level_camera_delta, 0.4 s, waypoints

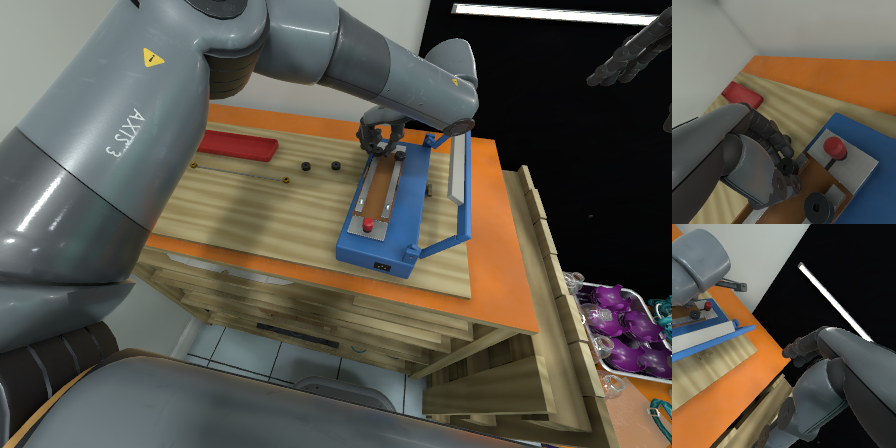R 389 162 330, 0 100 0, -7 0 100, 96, tips 17 -13 122, 29 106 123, 6 107 125, -18 107 121. L 101 371 504, 0 100 0, 82 0 -57, 21, tips 18 -28 123, 25 -66 125, 6 -65 125, -14 -43 57. Base. Camera 482, 0 80 60, 100 0 0

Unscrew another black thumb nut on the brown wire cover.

R499500500t500500500i500500500m500500500r500500500 L499500499500590500507t500504500i500497500m500496499r500502508 B500500500
